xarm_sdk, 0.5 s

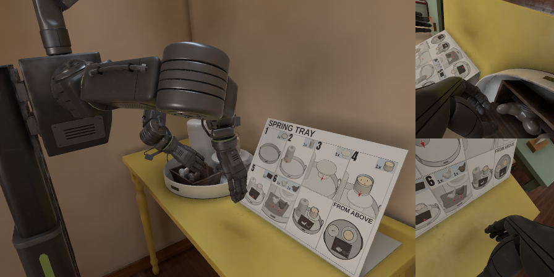R 366 -274 155, -8 52 -85, 21 -83 -52, 81, tips 13 -11 103, 18 89 104, 3 89 105, -11 90 102, -24 88 86. L 393 -10 103, 63 39 -67, -25 92 30, 20, tips 13 -23 104, 18 -55 105, 4 -56 105, -11 -57 102, -23 -58 92. Base. Camera 9 -846 517, 45 83 -32, 86 -50 -10
right.set_servo_cartesian([366.3, -274.1, 154.8, -148.5, -2.3, 13.1])
right.set_gripper_position(850)
right.move_thumb(12.9, -10.7, 102.9)
right.move_index(18.2, 89.1, 104.2)
right.move_middle(3.3, 89.5, 105.4)
right.move_ring(-10.5, 90.2, 102.0)
right.move_little(-23.5, 88.0, 85.6)
left.set_servo_cartesian([392.9, -10.0, 103.2, 156.1, 42.5, 178.4])
left.set_gripper_position(206)
left.move_thumb(12.8, -23.3, 104.4)
left.move_index(18.4, -55.0, 105.0)
left.move_middle(3.5, -55.8, 104.9)
left.move_ring(-11.0, -56.6, 102.3)
left.move_little(-23.3, -58.0, 91.7)
base.move(0.0, 0.0, 0.0)

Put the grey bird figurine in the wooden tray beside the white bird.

right.set_servo_cartesian([366.3, -274.3, 154.8, -148.5, -2.3, 13.1])
right.move_index(18.1, 88.3, 104.3)
right.move_middle(3.3, 89.3, 105.2)
right.move_ring(-10.5, 90.4, 102.0)
right.move_little(-23.4, 88.0, 85.7)
left.set_servo_cartesian([377.4, -55.6, 212.0, 156.0, 42.5, 178.3])
left.set_gripper_position(790)
left.move_thumb(12.8, 6.6, 104.6)
left.move_index(17.6, -83.7, 106.2)
left.move_middle(3.5, -86.1, 105.1)
left.move_ring(-10.9, -86.8, 102.5)
left.move_little(-23.7, -86.0, 86.9)
base.move(0.0, 0.1, 0.0)
